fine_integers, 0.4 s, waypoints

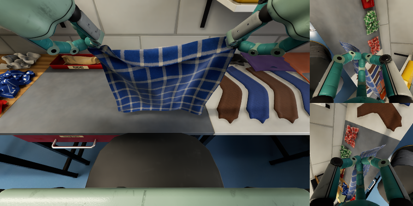R 324 -166 1108, 64 -1 -77, -75 21 -63, 2, tips 0 -9 143, 4 6 142, -10 1 143. L 325 129 1109, 65 0 -76, 75 19 63, 0, tips 0 8 143, 8 -3 143, -6 -2 142. Base. Head 0 52. Camera 98 0 1207, 62 0 -78, 0 -100 0
32365,-16566,110841,-15987,19736,-5876,189,0,-945,14289,404,649,14178,-974,53,14257,32546,12945,110905,16129,19582,5912,0,0,846,14284,775,-341,14269,-579,-173,14221,0,0,0,-15,8991

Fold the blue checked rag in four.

33544,-16505,106960,-16153,19972,-5644,1751,0,968,13025,-1674,-967,12177,1795,-990,12155,33612,12955,106965,16303,19806,5699,1969,0,-1068,13034,-1923,1058,12069,1903,1112,12189,2,-4,-4,-13,8985
